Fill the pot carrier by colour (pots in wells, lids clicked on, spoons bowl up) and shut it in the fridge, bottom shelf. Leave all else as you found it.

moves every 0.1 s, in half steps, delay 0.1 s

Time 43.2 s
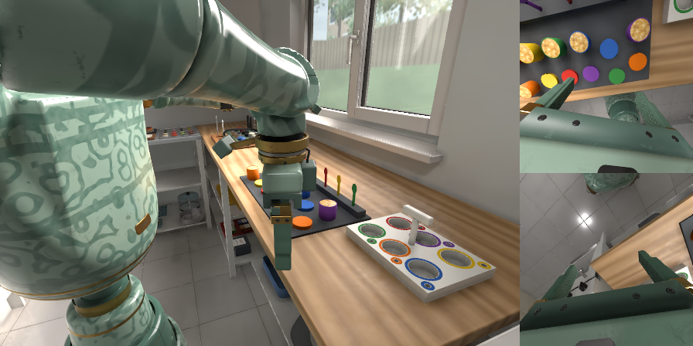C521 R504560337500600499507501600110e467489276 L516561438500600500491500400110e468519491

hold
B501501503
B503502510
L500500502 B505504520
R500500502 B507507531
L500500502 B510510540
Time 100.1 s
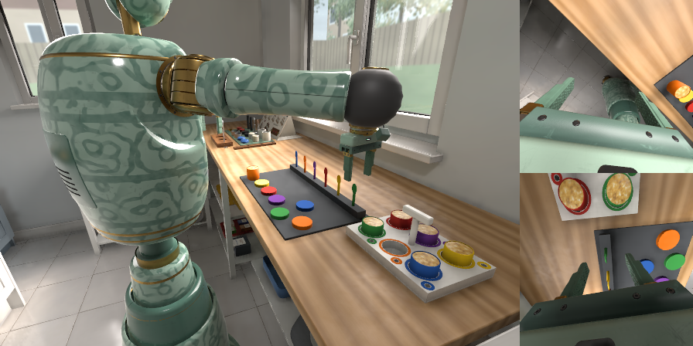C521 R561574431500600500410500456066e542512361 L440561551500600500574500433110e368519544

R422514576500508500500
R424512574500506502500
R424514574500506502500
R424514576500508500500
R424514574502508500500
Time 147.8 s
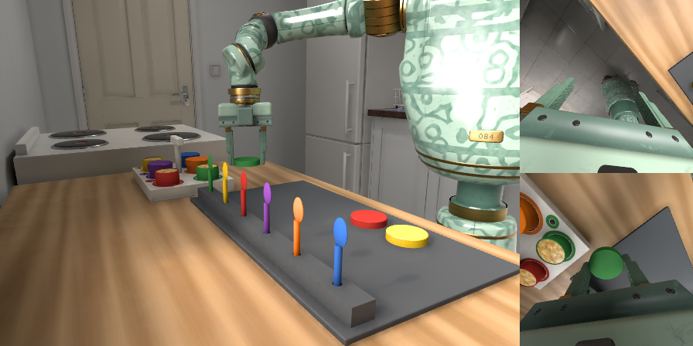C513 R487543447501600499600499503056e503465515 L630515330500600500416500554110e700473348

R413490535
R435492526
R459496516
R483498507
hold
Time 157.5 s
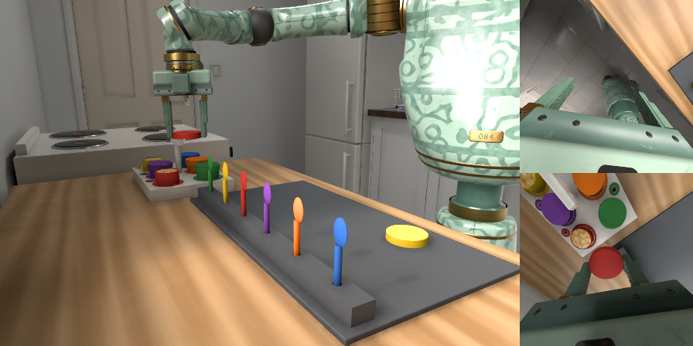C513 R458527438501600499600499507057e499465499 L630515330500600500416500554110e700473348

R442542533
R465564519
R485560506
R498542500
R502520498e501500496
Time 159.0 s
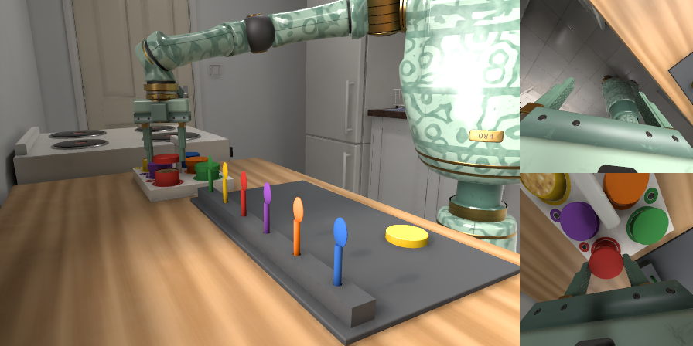C513 R449541443500600500600500507057e499470494 L630515330500600500416500554110e700473348

R500524502
R500524500
R500522500
R500522500
R500520500
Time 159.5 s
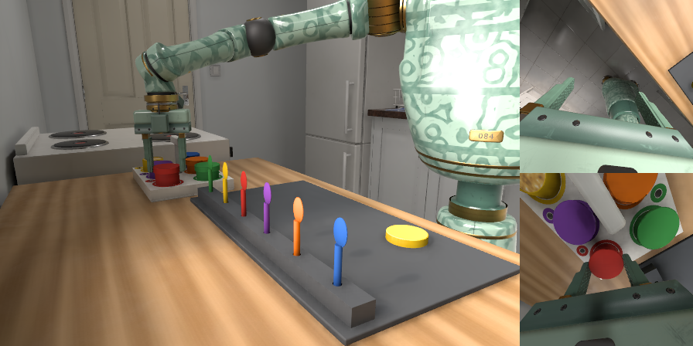C513 R449547443500600500600500507057e499472492 L630515330500600500416500554110e700473348

R502520500
R502520500
hold
hold
R502514500
R502508500
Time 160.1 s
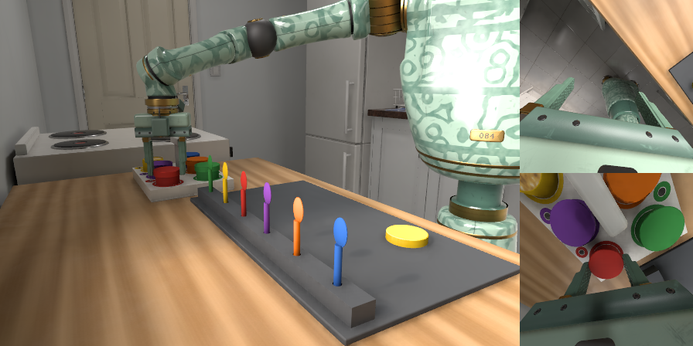C513 R449548443500600499600500506057e499473492 L631515330500600500416500554110e700473348

R502504500
R502500500500500500510
R502498500500500500508
hold
hold
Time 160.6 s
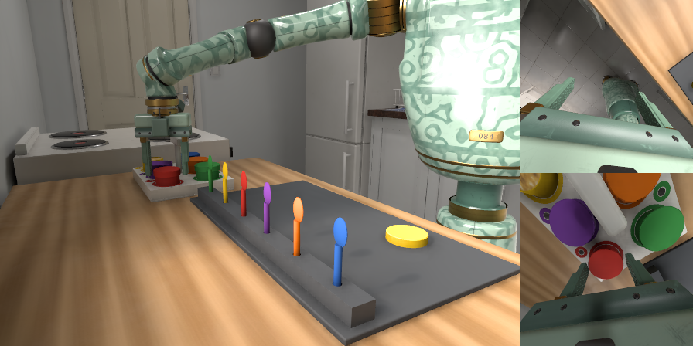C513 R449548443500600500600500507067e499473492 L630515330500600500416500554110e700473348

R500496500
R500484500
R502468500
R502440500
R506418499
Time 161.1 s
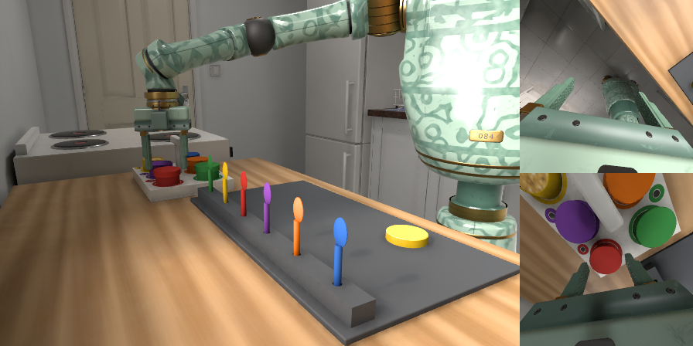C513 R449541443500600499600500507065e499470494 L630515330500600500416500554110e700473348

R524416492
R545428483500500498507
R569458475500498498500
R589488466500496498500
R599510461500496498500
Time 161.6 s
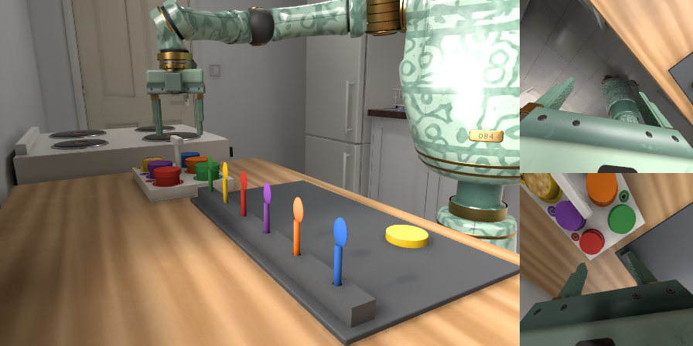C513 R463526437499600499600501508072e499465501 L630515330500600500416500554110e700473348

R601518462
R599522463500496498500e499498496
R601524462
R602522460500498498500
R601522462500498498500
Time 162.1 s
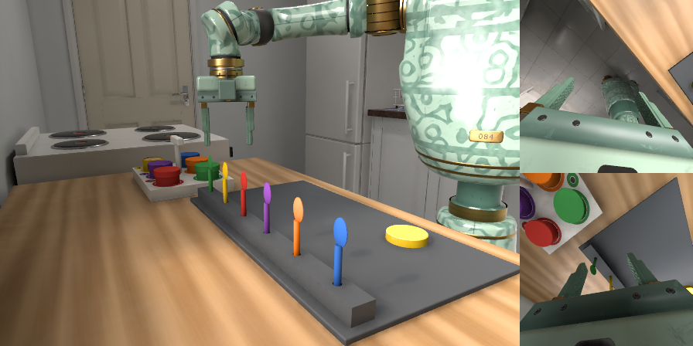C513 R490531427499600500599501510072e499465500 L630515330500600500416500554110e700473348

R601522462500496498500
R599522461500496498500
R599520461
R599520461500498500500
R599520463500496500500
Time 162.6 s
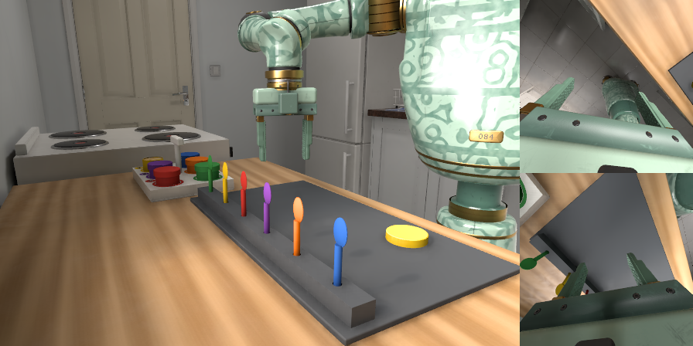C513 R517537417499600500599501513072e499469487 L630515330500600500416500554110e700473348

R599520463500496498500
R599520463500496498500
R597518463
R597518463500498500500
R599520463500496500500
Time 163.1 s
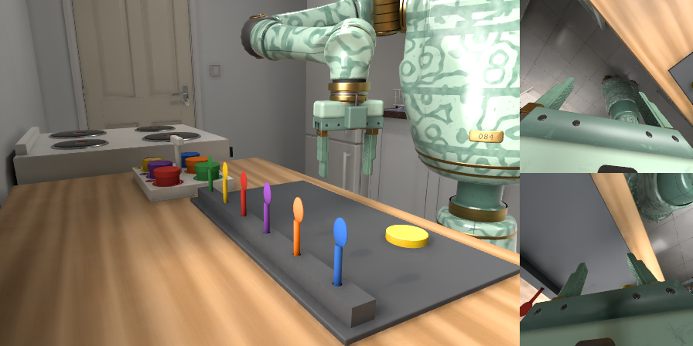C513 R543542407499600500599501516072e502475466 L630515330500600500416500554110e700473348

R599520461
R597520463500498498500
R593518464500498498500
R586518467498496500500
R565512476
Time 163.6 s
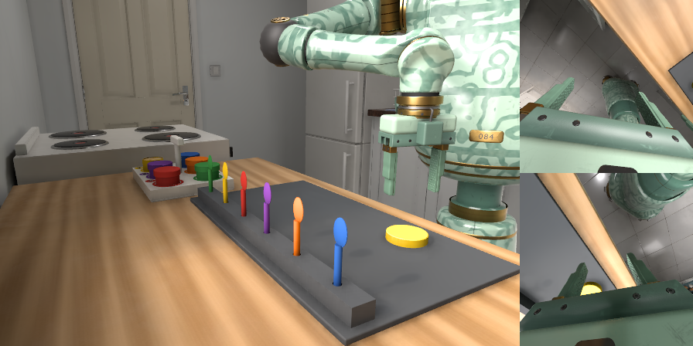C513 R567547399499600501598500518072e511480448 L630515330500600500416500554110e700473348

R541506486
R519502495
R504500499500500498500
hold
hold
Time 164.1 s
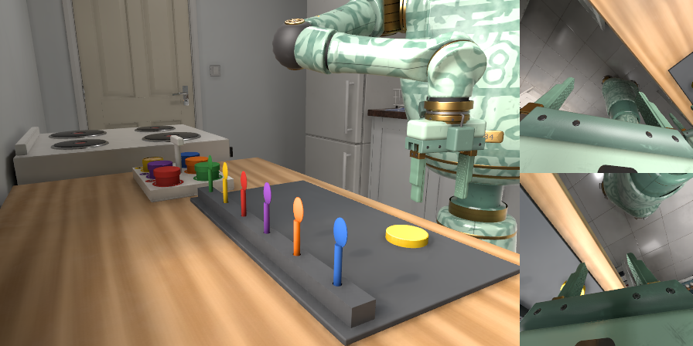C513 R574549396500600500598500519072e518482440 L630515330500600500416500554110e700473348

hold
B502500500
B506499500
R500500500 B511498500
B515497500
B518496499
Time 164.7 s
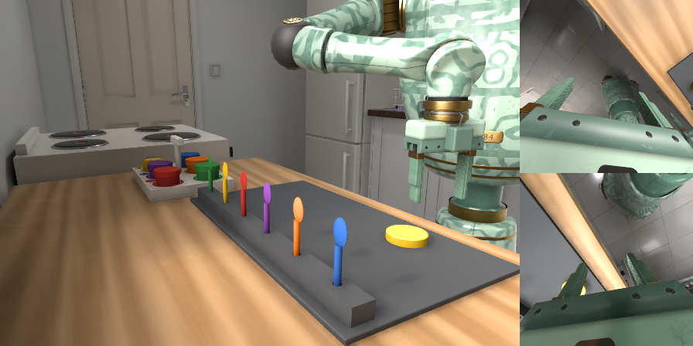C513 R573549394500600500598500519072e516482438 L629515328500600500416500554110e698473346

B521496499
B524496500
B525495500
B525495499
B525495499
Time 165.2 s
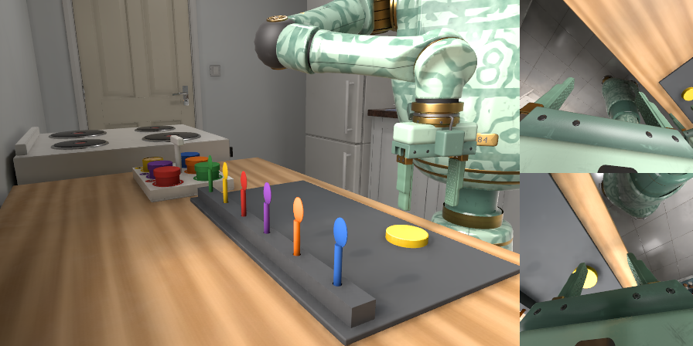C513 R564549385500600500598500519072e508482430 L620515319500600500416500554110e690473338

B524495500
B521496500
B519497499
B516497499
B512498500
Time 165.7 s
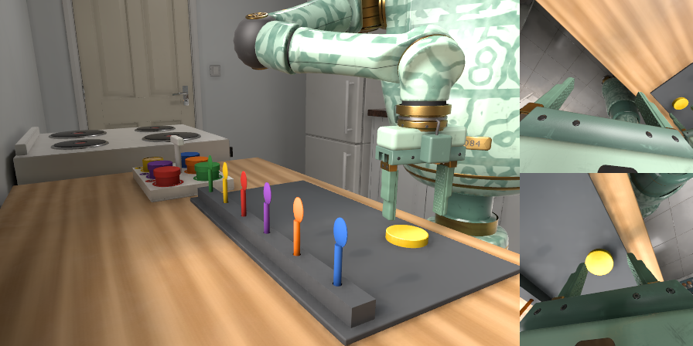C513 R555549376500600500598500519072e498482420 L611515310500600500416500554110e680473327

B507499500
hold
hold
hold
hold
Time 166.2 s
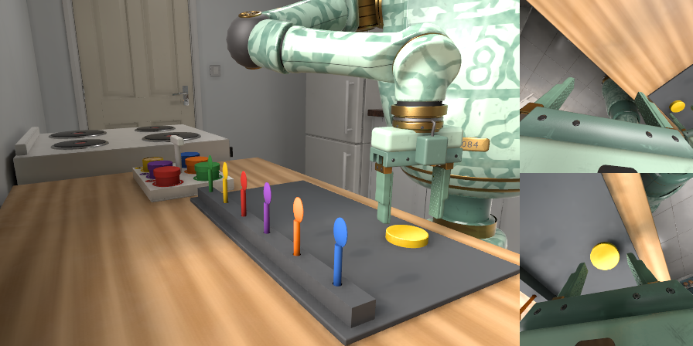C513 R553549374500600500598500519072e497482419 L609515308500600500416500554110e678473326

hold
hold
hold
R498510500
R496522499
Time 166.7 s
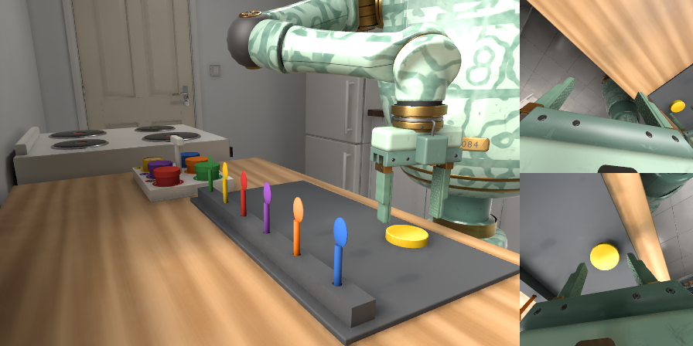C513 R553550374500600500598500518072e497482419 L609515308500600500416500554110e678473326

R496530499
R498530500
R500524500
R500516500
R500508500
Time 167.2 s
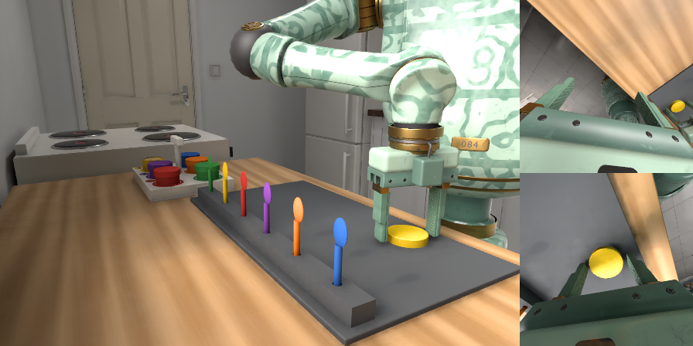C513 R553557373500600500598500519072e498487420 L609515308500600500416500554110e678473326

hold
hold
R500500502500500500460
R500500502500500500460
R502500502500500500460
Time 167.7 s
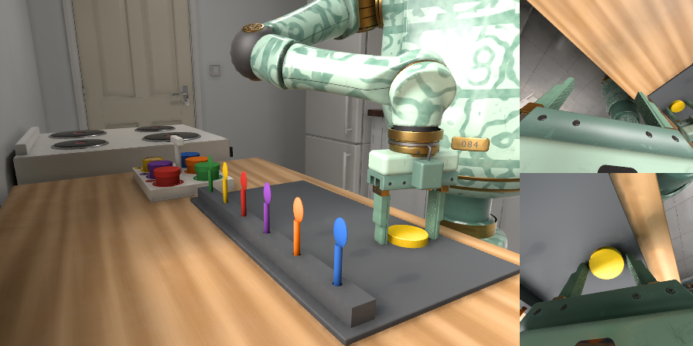C513 R552557374500600500598500519057e498487420 L609515308500600500416500554110e678473326

R502500500500500500490
R500500500500500500490
R500500500500500500490
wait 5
R500486502
R495472503
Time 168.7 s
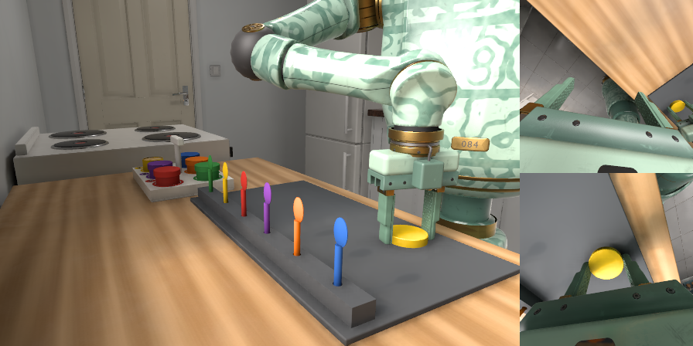C513 R553557374500600500598500519057e498486420 L609515308500600500416500554110e678473326

R479464517
R462466534
R441470551
R427474565
R422476570
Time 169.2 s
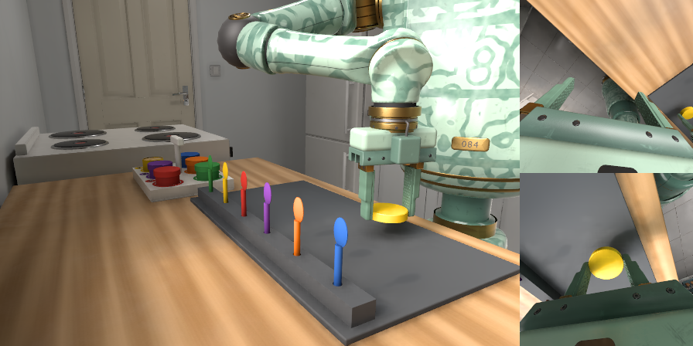C513 R543548382500600499598500519057e487479433 L609515308500600500416500554110e678473326

R422476570
R422476570502498500500
R419476572
R417476572
R420476570500500500500
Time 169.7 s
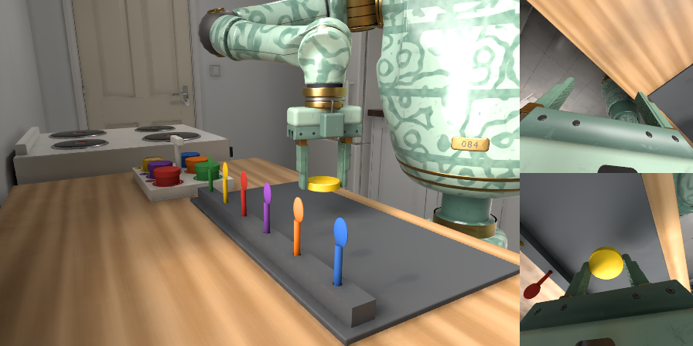C513 R523542399500600500598500519057e479473455 L609515308500600500416500554110e678473326

R422476568
R420476570
R420476570
R420476570
R420476570
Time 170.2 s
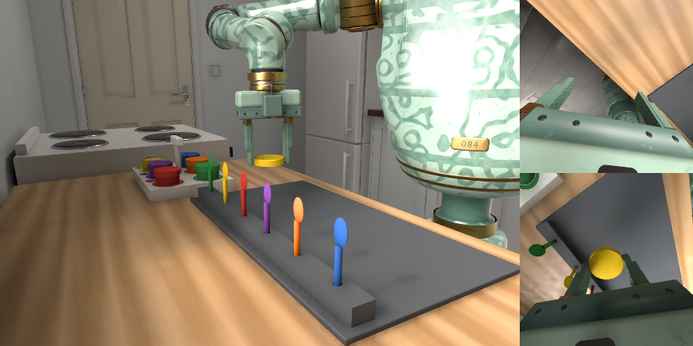C513 R499535419501600500598499520057e482464491 L609515308500600500416500554110e678473326

R420476570
R422476568
R422476568
R420476570
R422476570500500502500
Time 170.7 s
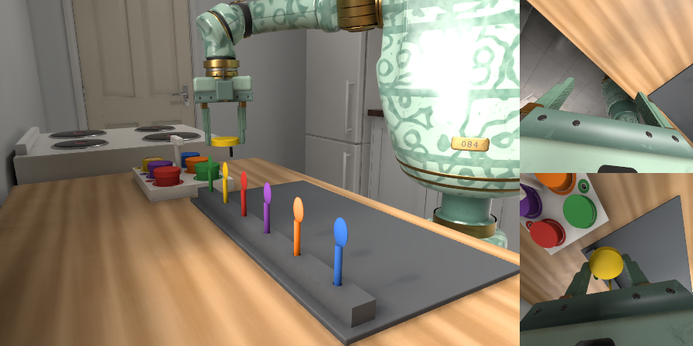C513 R480530435501600500598499519057e489459506 L609515308500600500416500554110e678473326

R422476568
R422476568e520498526
R422476570e517504521
R422476570
R422476568
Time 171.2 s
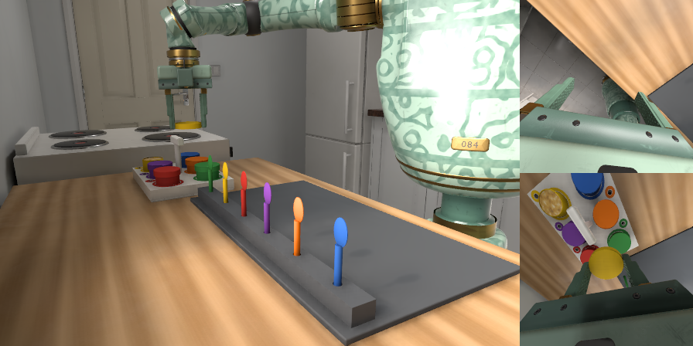C513 R456523456501600500598499520057e497457516 L609515308500600500416500554110e678473326

R424478569
R424484567502498502500
R427496563
R441526549
R462558532
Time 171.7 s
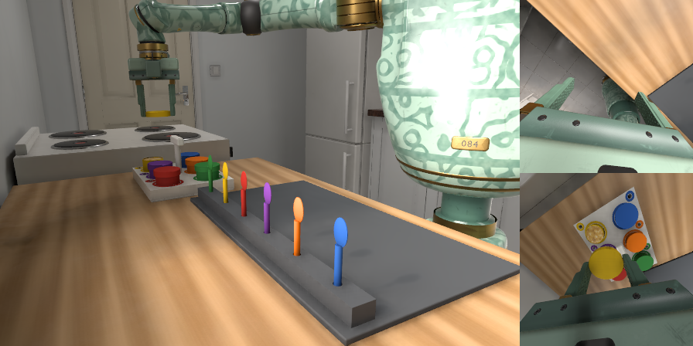C513 R436519473501600500598499520057e495457514 L609515308500600500416500554110e678473326

R481582515
R493588505
R498570500
R500544498
R502520498
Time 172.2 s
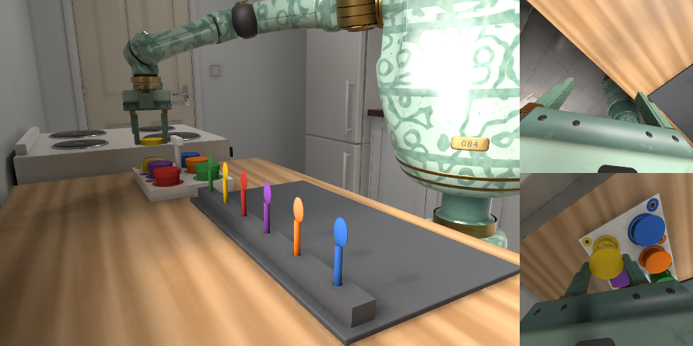C513 R432539477501600500598499520057e491459510 L609515308500600500416500554110e678473326

R502506500
hold
hold
R502510500
R502522502
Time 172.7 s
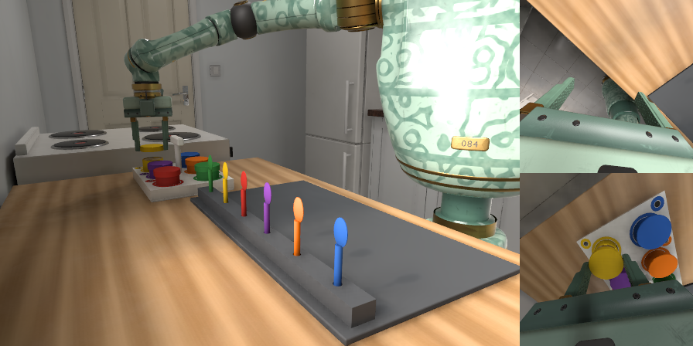C513 R432541477500600500598500520057e491459510 L609515308500600500416500554110e678473326

R500526502
R500524502
R500524502
R500522502
R500522500
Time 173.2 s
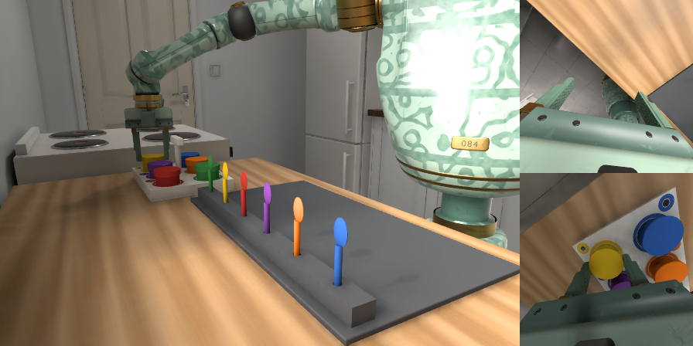C513 R432548477501600500598499520057e490460508 L609515308500600500416500554110e678473326

R502520502
R502520502
hold
hold
hold
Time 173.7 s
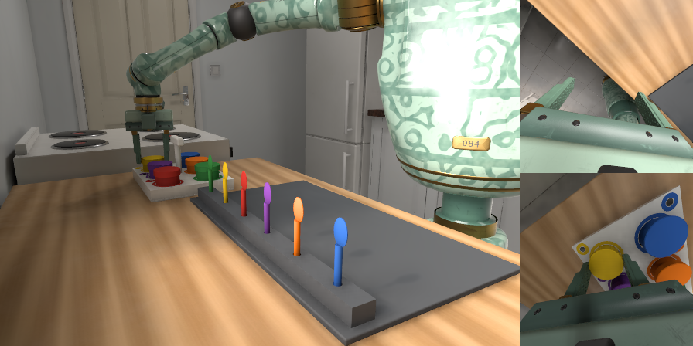C513 R432549477500600500598500520056e489460507 L609515308500600500416500554110e678473326

R502514502
R502510502
R502504500
R502500500500500500510
R502500500500500500509
hold
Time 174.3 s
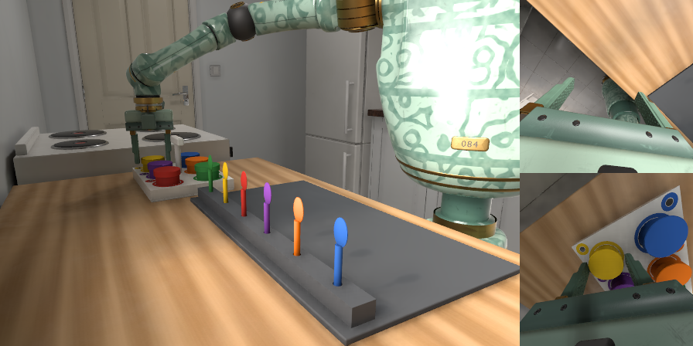C513 R432549477500600500598500520065e490460507 L609515308500600500416500554110e678473326

hold
R500496502
R500486502
R500470500
R502442500
R504418499e516494527
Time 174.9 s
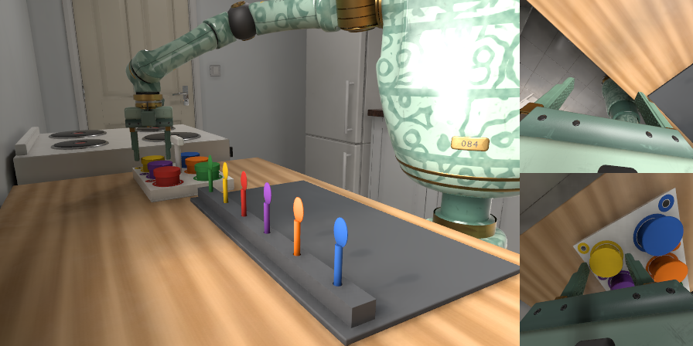C513 R432546477500600500598500520065e490460508 L609515308500600500416500554110e678473326

R509408491e518496525
R518410479
R533434457500496498500
R547464437500490498460
R557490424500488498500
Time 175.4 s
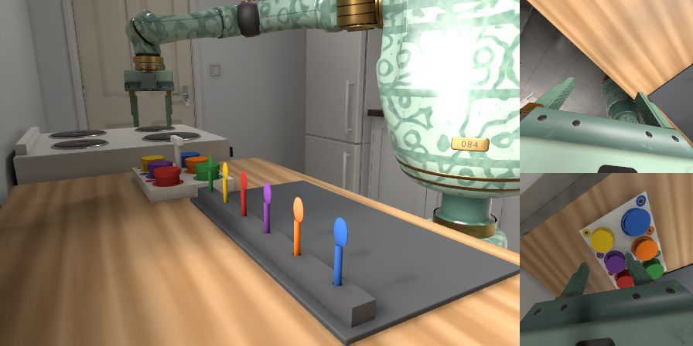C513 R437523470500600500597500522063e495457514 L609515308500600500416500554110e678473326

R562508419500488498500
R562516417498488498500
R562518415498490500500
R562518417500490500500
R562516417500488498500
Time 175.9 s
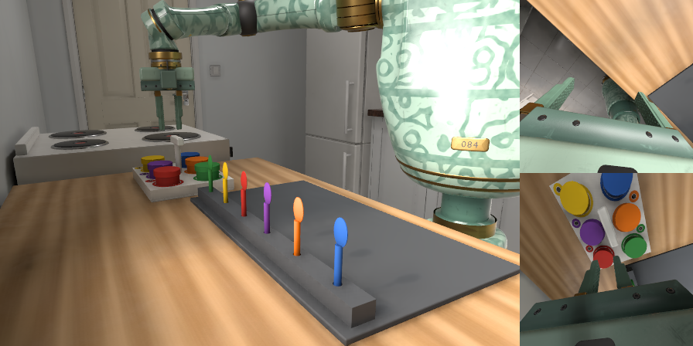C513 R454526449499600500595500533025e491458509 L609515308500600500416500554110e678473326

R564516417500488498500
R562516419498490500500
R560516421498490500500
R554514428500490498500
R541510448500492500500
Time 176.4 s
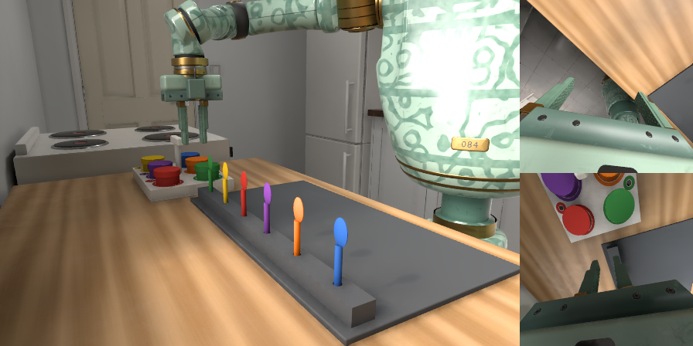C513 R469530429500600500591500541025e485461499 L609515308500600500416500554110e678473326

R526506468498496500500e488498474
R512502486e496498487
Re499500496
hold
R500500500
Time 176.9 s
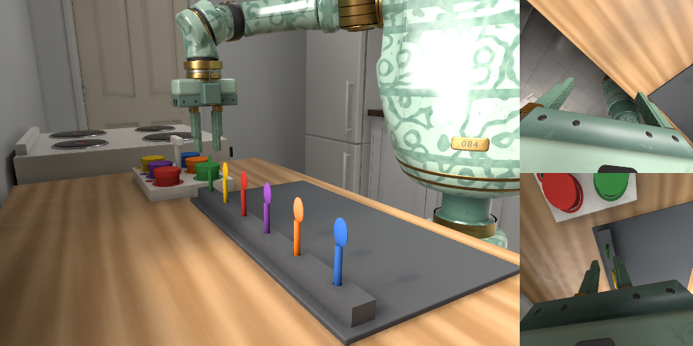C513 R475531421500600500590500545025e482462492 L609515308500600500416500554110e678473326

hold
R502508502
R501520504
R501534506
R501544506
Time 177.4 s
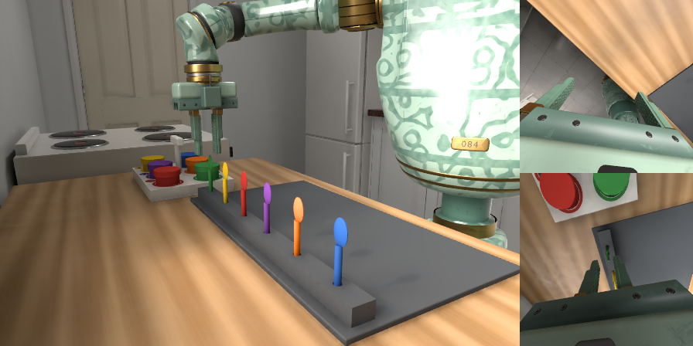C513 R475535421500600500590500545025e482463492 L609515308500600500416500554110e678473326

R502540502500498500500
R502530500
R502520502
R500514502
hold
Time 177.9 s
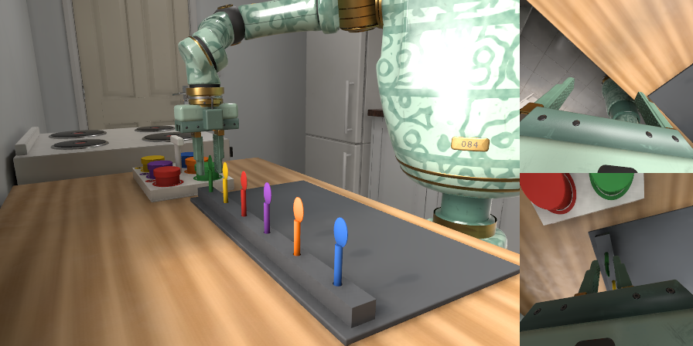C513 R475543422500600500589500545025e482465491 L609515308500600500416500554110e678473326

hold
hold
R502500500500500500482
hold
hold
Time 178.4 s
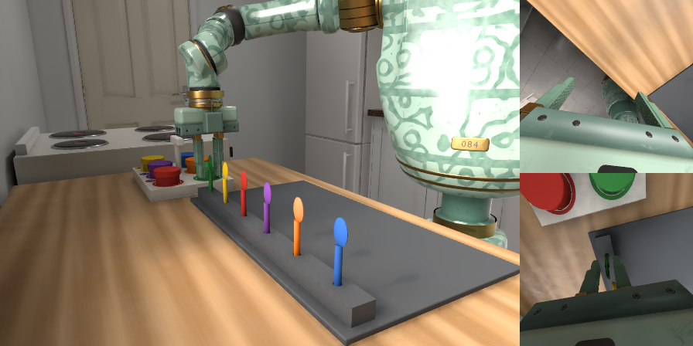C513 R475544422500600500589500545007e482465491 L609515308500600500416500554110e678473326

R500498500
hold
R500498500500500500497
hold
hold
R500488500
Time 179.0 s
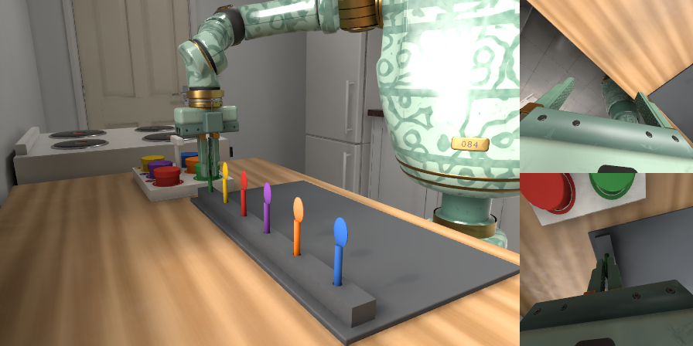C513 R475544422500600500589500545006e482465491 L609515308500600500416500554110e678473326

R502472500
R502456502
R501450506
R498456524500502500500
R496466548
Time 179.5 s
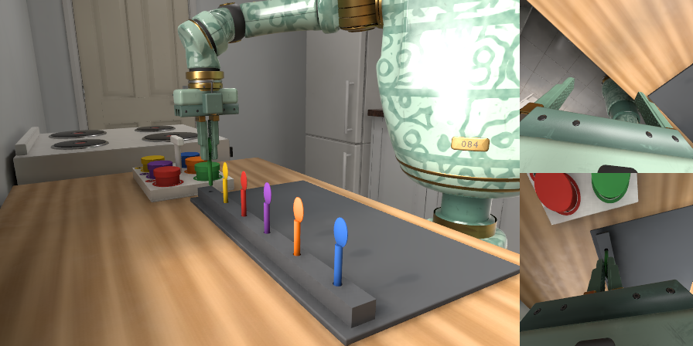C513 R475533424500600500589500545006e483462495 L609515308500600500416500554110e678473326

R496468572500502500500
R496466588500504500500
R496464597500504500500
R496464597500504500500e559482576
R495468594502504500500e561490571
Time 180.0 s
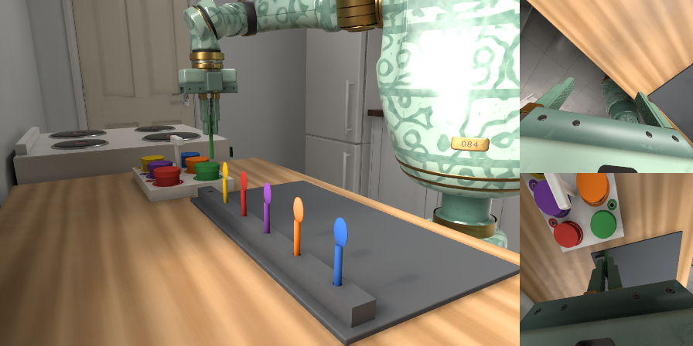C513 R474525444500600499591500542006e492457511 L609515308500600500416500554110e678473326

R495476592502504500500e564492567
R495500580
R496528560500502500500
R498558536
R497572516
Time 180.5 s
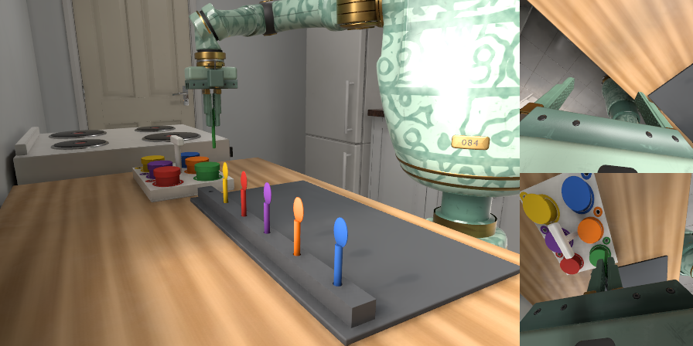C513 R472528465500600500592500540006e508456527 L609515308500600500416500554110e678473326

R499560504
R500538502
R500516500
R502504500
hold
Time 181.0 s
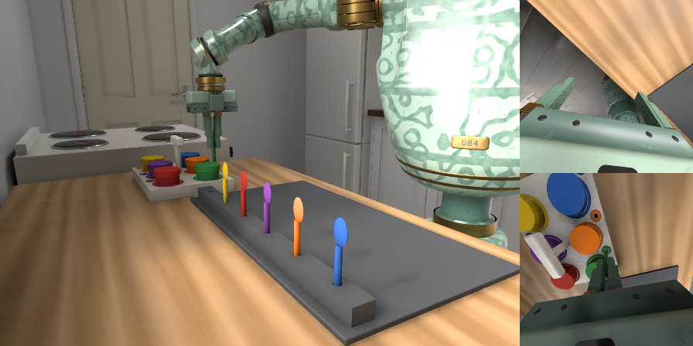C513 R472537465500600500592500540006e506456525 L609515308500600500416500554110e678473326

hold
R500504502e502510500
R500510502e500508500
R502512500
R500510500
